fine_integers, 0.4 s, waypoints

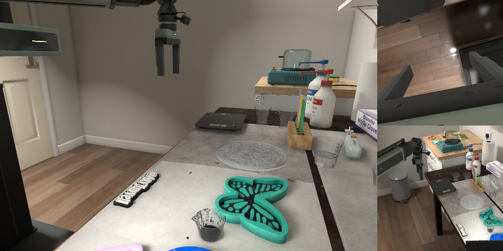R 490 371 201, 0 0 -100, -5 -100 0, 110. Camera 872 -467 258, -33 90 -28, 94 34 0
49023,37100,20056,-31400,800,-1,11000

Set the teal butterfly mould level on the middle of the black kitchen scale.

57917,26185,20037,-30658,6756,-44,11000
